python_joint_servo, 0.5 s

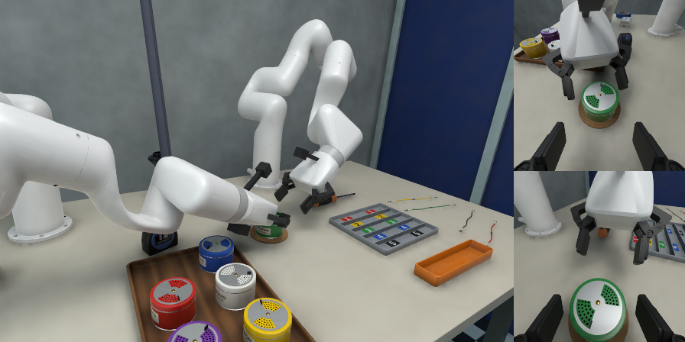R joints 152 -73 -113 132 -12 7 -85, 354 121 56, -28 83 -48, 95 32 0, 89. L joints 75 -40 -91 165 34 28 -130, 343 206 72, 7 -83 -56, -100 -9 0, 83. Camera 874 -286 381, -78 55 -31, 57 82 4
right.servo_j([2.653, -1.280, -1.971, 2.305, -0.203, 0.114, -1.476])
right.gripper.move(0.089)
left.servo_j([1.314, -0.701, -1.596, 2.884, 0.600, 0.482, -2.276])
left.gripper.move(0.083)

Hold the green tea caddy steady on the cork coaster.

right.servo_j([2.535, -1.181, -1.867, 2.385, -0.181, 0.170, -1.408])
right.gripper.move(0.045)
left.servo_j([1.726, -0.930, -1.821, 2.854, 0.686, 0.128, -2.353])
left.gripper.move(0.081)
